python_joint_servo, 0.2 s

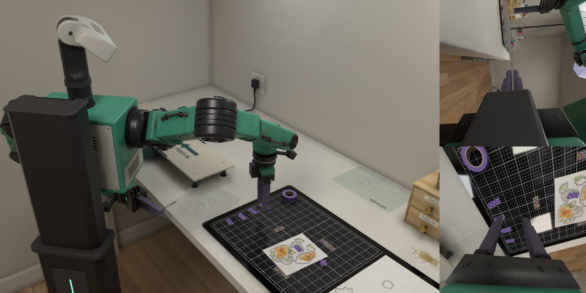R joints 53 142 -87 117 -73 60 41, 152 -475 61, -3 -1 -100, -94 -35 3, 44. L joints 37 32 -95 117 137 -29 -12, 96 -170 30, -48 -88 1, 2 -1 100, 3. Torso joints 700. Camera -912 -535 841, 86 15 -49, 17 -98 0
right.servo_j([0.919, 2.476, -1.524, 2.037, -1.277, 1.051, 0.712])
right.gripper.move(0.044)
left.servo_j([0.648, 0.553, -1.655, 2.043, 2.389, -0.502, -0.216])
left.gripper.move(0.003)
torso.move(0.700)

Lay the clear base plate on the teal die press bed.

right.servo_j([0.947, 2.479, -1.535, 2.020, -1.358, 0.948, 0.669])
right.gripper.move(0.034)
left.servo_j([0.732, 0.513, -1.679, 2.121, 2.410, -0.399, -0.134])
left.gripper.move(0.000)
